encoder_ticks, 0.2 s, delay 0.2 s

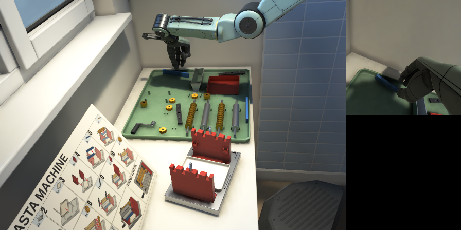R joints -30 44 47 -36 -91 91, 717 230 68, 0 1 -100, 48 -88 -1, 16, tips 19 39 149, 30 73 150, 8 74 150, -14 48 80. Torso joints 689. Base. Camera -371 912 720, 70 -40 -59, -56 -82 -11
1706,2544,2578,1636,1014,3085,16,19,39,149,30,73,150,8,74,150,-14,48,80,689,0,0,2048

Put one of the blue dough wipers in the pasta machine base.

1701,2571,2459,1630,1079,3145,8,19,44,149,31,67,150,8,69,150,-14,48,80,689,0,0,2048
